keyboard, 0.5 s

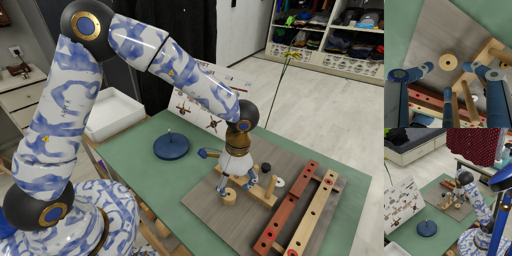R 101 505 349, 0 100 0, 68 0 73, 62, tips 0 -39 147, 34 19 147, -34 19 147. Base. Camera 1419, -2 63 78, 100 4 0

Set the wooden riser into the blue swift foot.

> a3 f19 w1
